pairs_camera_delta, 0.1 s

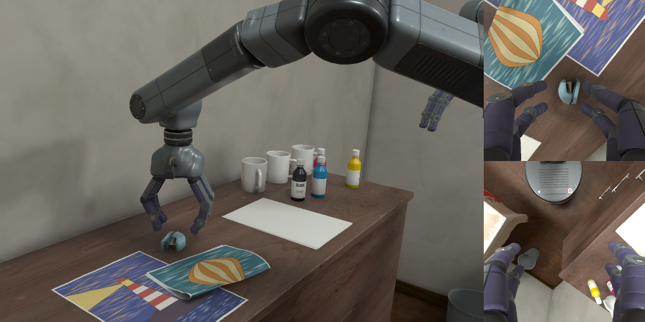R 558 -93 1155, -5 96 27, -99 -2 -10, 151, tips 22 -87 176, 22 87 176, -22 87 176, -22 -87 176. L -140 133 999, -4 96 28, -99 -6 8, 61, tips 22 40 176, 22 -40 176, -22 -40 176, -22 40 176. Camera 466, 5 -96 -26

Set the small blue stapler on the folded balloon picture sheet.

R: position x=+0 y=+0 z=+0 | L: position x=-6 y=-2 z=+7 rotation rx=-0.6 ry=+2.0 rz=+1.1 grip=+1 thumb thumb_x=+0 thumb_y=+0 thumb_z=+0 index index_x=+0 index_y=+0 index_z=+0 middle middle_x=+0 middle_y=+0 middle_z=+0 ring ring_x=+0 ring_y=+0 ring_z=+0
